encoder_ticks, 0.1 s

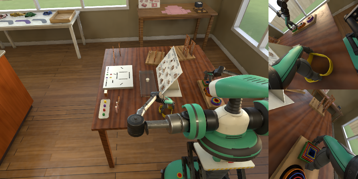R joints 101 41 -93 87 59 -64 58, 666 -170 44, -1 -1 -100, 100 -6 -1, 81, tips 15 -2 124, 24 95 125, 6 95 125, -10 41 60, -21 40 55. L joints 84 99 -82 132 110 -50 -44, 370 257 31, 0 -1 -100, -40 92 0, 88, tips 16 4 125, 24 -99 126, 6 -100 125, -10 -41 56, -22 -41 51. Torso joints 167. Base. Camera -463 523 1033, 73 -1 -68, -4 -100 -3
3200,2516,986,3036,2715,1323,2704,81,15,-2,124,24,95,125,6,95,125,-10,41,60,-21,40,55,3003,3180,1113,3555,3304,1476,1544,88,16,4,125,24,-99,126,6,-100,125,-10,-41,56,-22,-41,51,167,0,0,2048

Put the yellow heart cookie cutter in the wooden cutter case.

3233,2519,988,3040,2743,1300,2692,81,15,-2,124,24,95,125,6,94,125,-10,41,64,-21,40,57,3019,3186,1137,3561,3321,1449,1558,73,16,-7,126,22,-93,127,6,-95,125,-10,-42,56,-21,-41,51,167,0,0,2048
